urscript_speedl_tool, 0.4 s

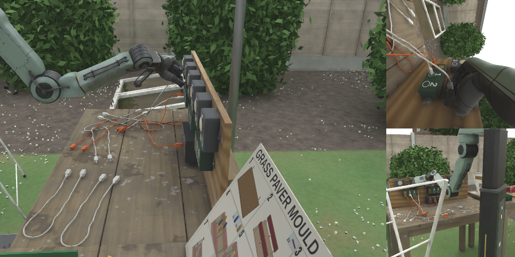R -25 389 1429, 77 60 19, -12 -16 98, 2, tips 22 40 129, 24 69 131, 8 54 75, -13 52 67. Base. Camera 613, 1 38 92, 100 -3 0

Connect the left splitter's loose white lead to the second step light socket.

speedl(in_tool([-0.006, 0.001, 0.008, 0.02, 0.01, 0.00]), a=5)
rq_move(255)
set_thumb([0.000, 0.000, 0.000])
set_index([0.000, 0.000, 0.000])
set_middle([0.000, 0.000, 0.000])
set_ring([0.000, 0.000, 0.000])
set_base([0.000, 0.000, 0.000])
